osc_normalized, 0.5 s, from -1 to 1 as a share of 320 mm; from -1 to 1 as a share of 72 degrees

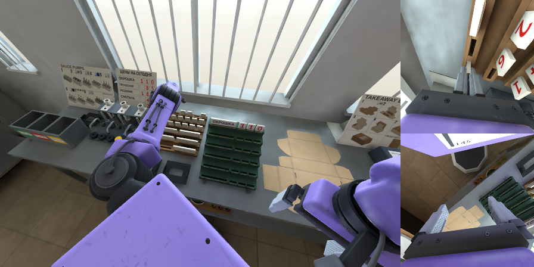R 258 -75 381, 0 0 -100, 0 100 0, 94. L 495 720 47, 1 33 -94, -85 -50 -19, 7. Base. Head 43 51. Camera 106 52 694, 46 43 -78, 68 -73 0

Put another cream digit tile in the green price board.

[0.000, 0.000, 0.000, 0.000, 0.000, 0.000, -1.00, -0.006, -0.005, 0.067, 0.000, 0.000, 0.000, 1.00, 0.000, 0.000, 0.000, 0.000, 0.000]
